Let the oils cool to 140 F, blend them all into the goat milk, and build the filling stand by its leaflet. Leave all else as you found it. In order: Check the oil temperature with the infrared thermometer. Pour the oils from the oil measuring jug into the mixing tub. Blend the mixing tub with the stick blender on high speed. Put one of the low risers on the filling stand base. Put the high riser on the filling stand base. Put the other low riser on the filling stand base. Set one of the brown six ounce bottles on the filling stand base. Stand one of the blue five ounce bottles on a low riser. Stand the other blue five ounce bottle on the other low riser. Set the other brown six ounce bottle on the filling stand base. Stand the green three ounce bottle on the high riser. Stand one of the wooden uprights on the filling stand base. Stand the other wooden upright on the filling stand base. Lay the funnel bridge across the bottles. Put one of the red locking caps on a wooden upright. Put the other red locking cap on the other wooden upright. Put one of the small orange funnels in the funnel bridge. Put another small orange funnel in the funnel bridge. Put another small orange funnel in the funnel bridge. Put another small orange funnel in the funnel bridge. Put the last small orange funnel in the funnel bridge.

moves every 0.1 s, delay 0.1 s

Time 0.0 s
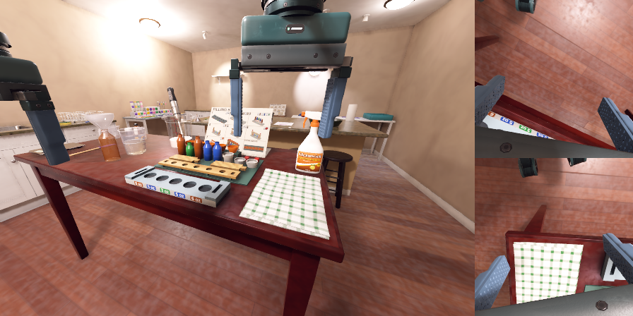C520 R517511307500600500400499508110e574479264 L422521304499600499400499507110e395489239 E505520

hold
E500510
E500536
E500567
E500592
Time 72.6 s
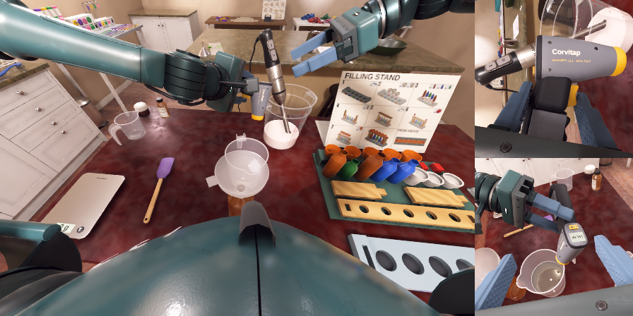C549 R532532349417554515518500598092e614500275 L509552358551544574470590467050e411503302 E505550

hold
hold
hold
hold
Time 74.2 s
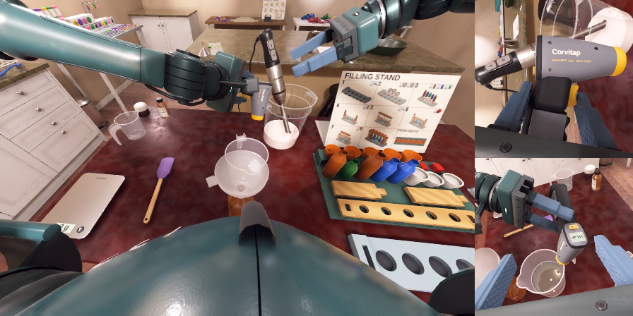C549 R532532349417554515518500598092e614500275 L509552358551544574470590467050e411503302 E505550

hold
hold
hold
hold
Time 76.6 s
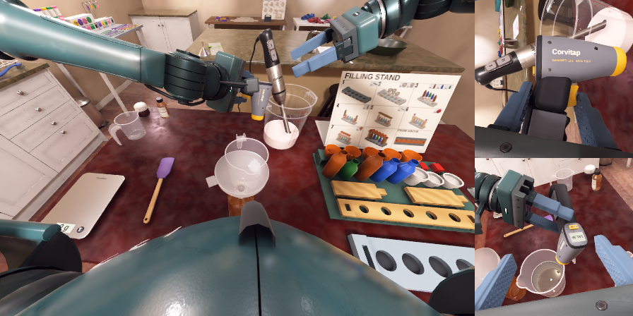C549 R532532349417554515518500598092e614500275 L509552358551544574470590467050e411503302 E505550

hold
hold
hold
hold
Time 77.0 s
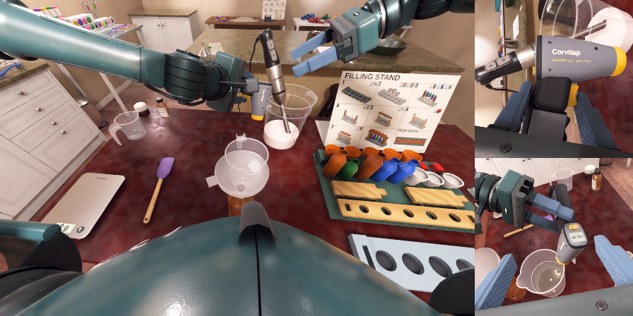C549 R532532349417554515518500598092e614500275 L509552358551544574470590467050e411503302 E505550

hold
hold
hold
hold
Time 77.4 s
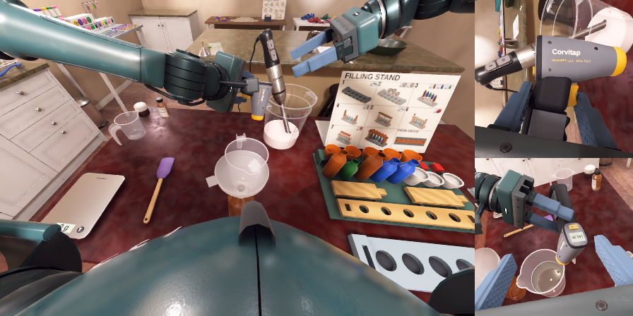C549 R532532349417554515518500598092e614500275 L509552358551544574470590467050e411503302 E505550

hold
hold
hold
hold
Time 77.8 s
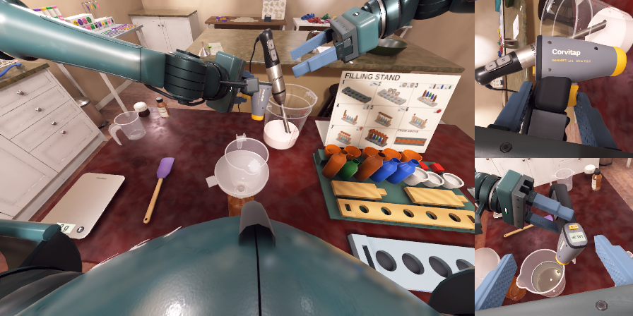C549 R532532349417554515518500598092e614500275 L509552358551544574470590467050e411503302 E505550

hold
hold
hold
hold
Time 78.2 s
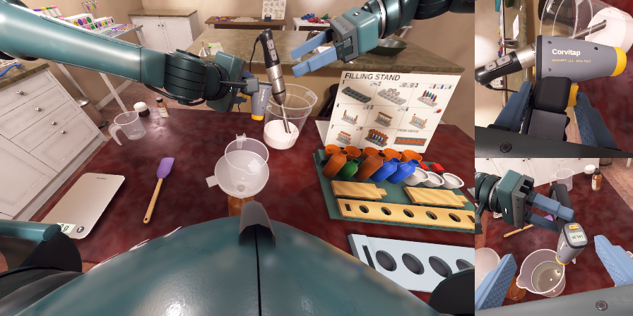C549 R532532349417554515518500598092e614500275 L509552358551544574470590467050e411503302 E505550

hold
hold
hold
hold
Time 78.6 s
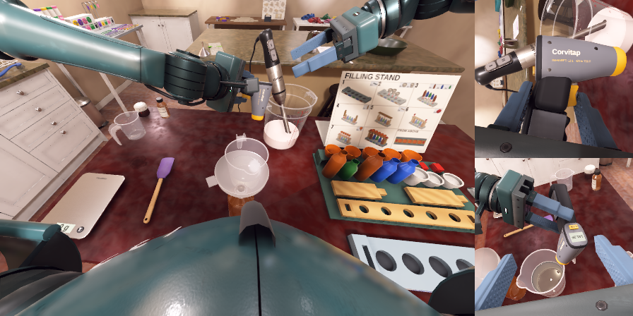C549 R532532349417554515518500598092e614500275 L509552358551544574470590467050e411503302 E505550

hold
hold
hold
hold
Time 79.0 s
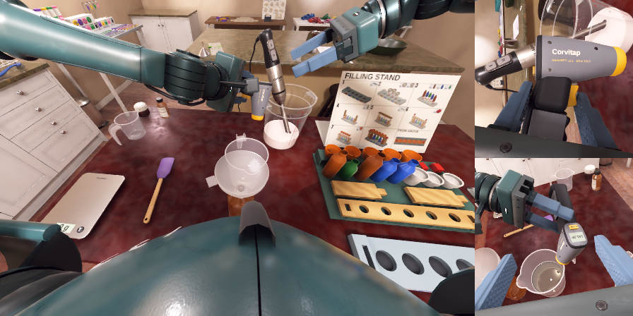C549 R532532349417554515518500598092e614500275 L509552358551544574470590467050e411503302 E505550

hold
hold
hold
hold
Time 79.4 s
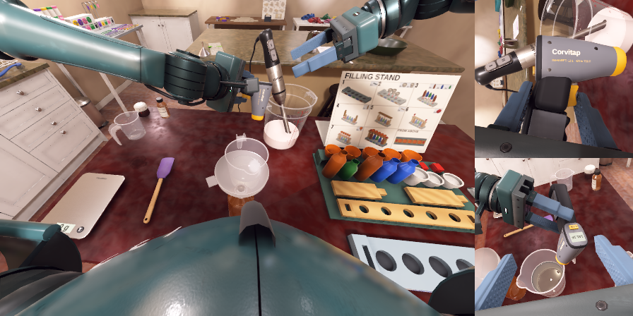C549 R532532349417554515518500598092e614500275 L509552358551544574470590467050e411503302 E505550

hold
hold
hold
hold
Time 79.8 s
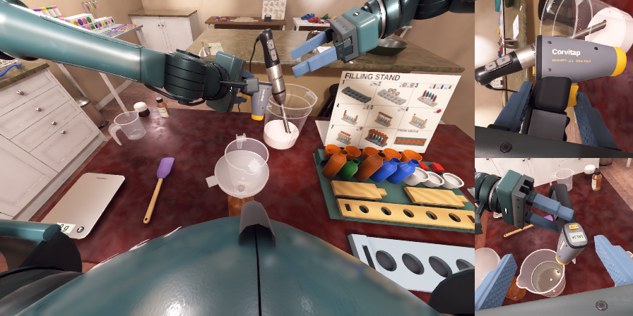C549 R532532349417554515518500598092e614500275 L509552358551544574470590467050e411503302 E505550

hold
hold
hold
hold
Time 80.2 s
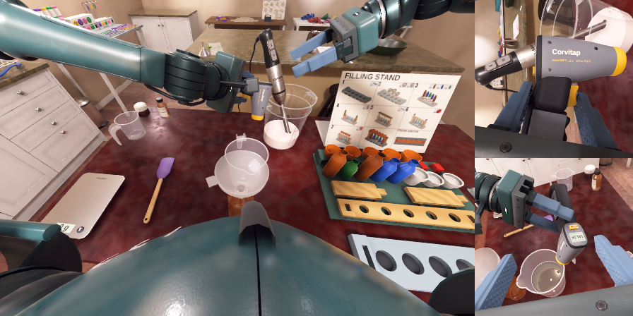C549 R532532349417554515518500598092e614500275 L509552358551544574470590467050e411503302 E505550

hold
hold
hold
hold
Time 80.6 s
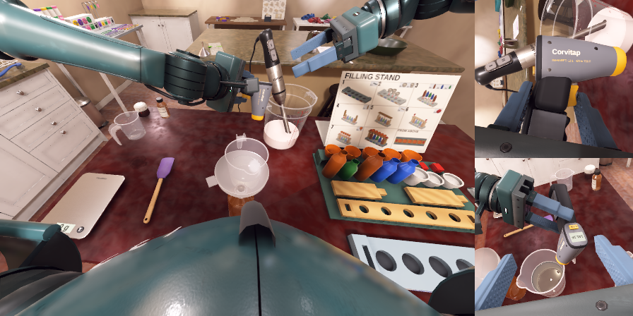C549 R532532349417554515518500598092e614500275 L509552358551544574470590467050e411503302 E505550

hold
hold
hold
hold
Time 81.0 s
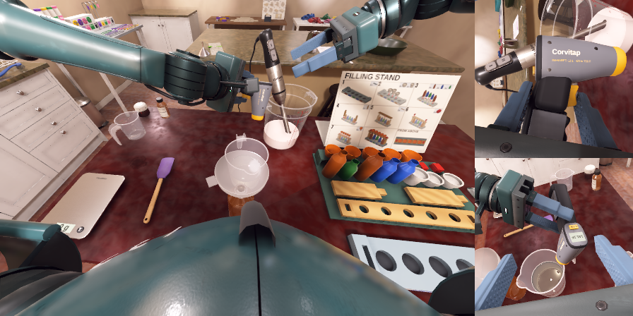C549 R532532349417554515518500598092e614500275 L509552358551544574470590467050e411503302 E505550

hold
hold
hold
hold
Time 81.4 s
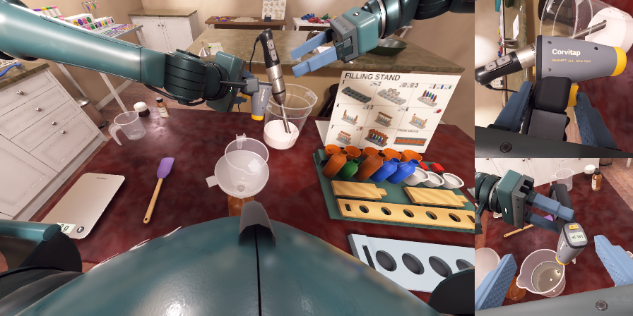C549 R532532349417554515518500598092e614500275 L509552358551544574470590467050e411503302 E505550

hold
hold
hold
hold
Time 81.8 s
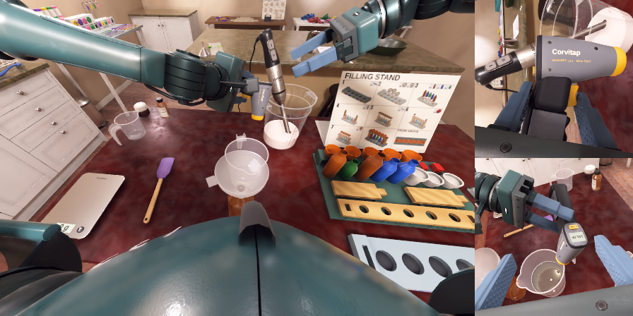C549 R532532349417554515518500598092e614500275 L509552358551544574470590467050e411503302 E505550

hold
hold
hold
hold
